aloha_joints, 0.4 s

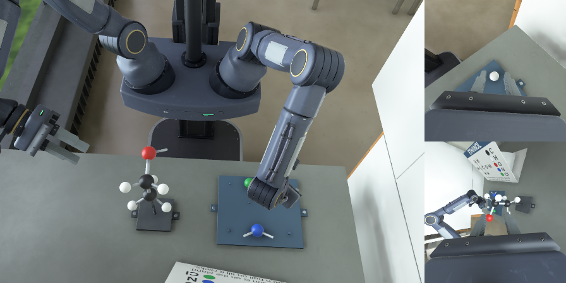R joints 36 19 22 90 32 73 146, 485 -225 326, 20 81 -55, 20 -58 -79, 41. L joints 4 52 1 91 -48 78 -14, 414 311 61, -45 45 -77, 71 71 0, 40. Torso joints 494. Base. Camera 887 68 1043, -53 1 -85, -4 100 3
[0.073, 0.915, 0.022, 1.589, -0.829, 1.367, -0.249, 0.36, 0.633, 0.336, 0.379, 1.565, 0.554, 1.272, 2.555, 0.37, 0.494, 0.000, 0.000, 0.000]

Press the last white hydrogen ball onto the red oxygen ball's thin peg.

[0.090, 0.953, 0.006, 1.602, -0.850, 1.312, -0.227, 0.36, 0.633, 0.336, 0.379, 1.564, 0.554, 1.272, 2.555, 0.37, 0.494, 0.000, 0.000, 0.000]
